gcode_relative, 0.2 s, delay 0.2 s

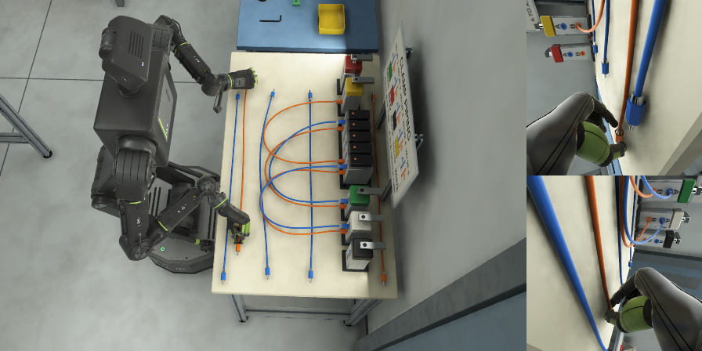R 322 -305 12, 2 -79 -61, 100 1 2, 0, tips 14 37 125, 16 57 127, 6 44 74, -10 40 66, -21 39 59. L 318 377 12, 10 78 -61, -99 11 -3, 14, tips 15 -26 124, 15 -67 125, 6 -43 74, -10 -40 66, -21 -39 59. Base. Camera 448 -786 1607, -3 42 -91, 100 4 -1

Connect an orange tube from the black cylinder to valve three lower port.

T1 G91 G1 X1.1 Y0.2 Z2.3 A0.0 B7.6 C0.0 S0.0
T1 M100 (thumb) -0.8 -3.3 1.5
T1 M100 (index) -1.2 2.9 1.3
T1 M100 (middle) 0.0 0.1 -2.7
T1 M100 (ring) 0.0 -0.1 -2.7
T1 M100 (little) 0.5 0.5 -1.3
T2 G91 G1 X0.4 Y-0.2 Z-0.1 A0.0 B0.0 C0.0 S13.1
